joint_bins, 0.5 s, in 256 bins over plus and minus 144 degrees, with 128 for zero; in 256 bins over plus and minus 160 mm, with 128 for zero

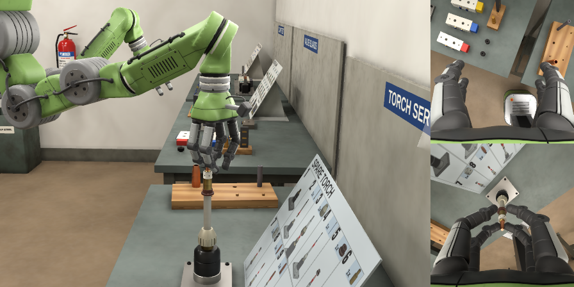R joints 40 21 78 16 113 156 -136, 476 -524 1059, 0 0 -100, -87 -49 0, 13, tips 18 -15 147, 18 15 147, -18 10 145, -18 -10 145. L joints 13 -22 93 65 60 -140 134, 535 273 1096, 46 0 -89, 0 -100 0, 126, tips 18 74 147, 18 -74 147, -18 -74 147, -18 74 147. Torso joints 716. Base. Camera 177 -1447 1363, 30 92 -26, 95 -31 1

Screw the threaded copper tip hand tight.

129 124 132 129 126 131 179 26 128 128 128 128 128 128 128 128 128 128 128 128 128 128 128 128 128 128 128 255 128 128 128 128 128 128 128 128 128 128 128 128 129 128 128 128
